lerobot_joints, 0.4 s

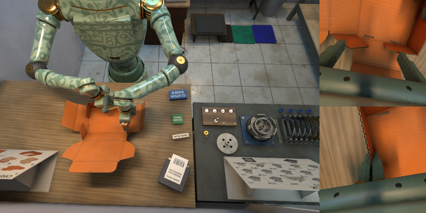R joints 74 20 -77 100 99 -92 12, 457 18 43, 0 34 -94, 100 1 0, 2. L joints 85 27 -76 86 113 -109 2, 557 112 93, 3 -10 -99, -100 0 -3, 106. Torso joints 269. Base. Camera 893 291 984, -41 -2 -91, -1 100 -1
{"right_j1.pos": 73.8, "right_j2.pos": 20.4, "right_j3.pos": -77.3, "right_j4.pos": 99.6, "right_j5.pos": 98.7, "right_j6.pos": -92.1, "right_j7.pos": 11.6, "right_grip.pos": 2, "left_j1.pos": 85.3, "left_j2.pos": 26.8, "left_j3.pos": -76.0, "left_j4.pos": 85.5, "left_j5.pos": 113.0, "left_j6.pos": -109.4, "left_j7.pos": 1.7, "left_grip.pos": 97, "t1.pos": 269.4, "forward.pos": 0.0, "left.pos": 0.0, "turn_left.pos": 0.0}

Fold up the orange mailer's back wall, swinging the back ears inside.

{"right_j1.pos": 73.9, "right_j2.pos": 20.1, "right_j3.pos": -77.4, "right_j4.pos": 98.8, "right_j5.pos": 98.7, "right_j6.pos": -92.1, "right_j7.pos": 11.7, "right_grip.pos": 0, "left_j1.pos": 83.5, "left_j2.pos": 28.1, "left_j3.pos": -77.1, "left_j4.pos": 89.0, "left_j5.pos": 113.2, "left_j6.pos": -108.6, "left_j7.pos": 3.6, "left_grip.pos": 92, "t1.pos": 268.7, "forward.pos": -0.1, "left.pos": 0.0, "turn_left.pos": 0.0}
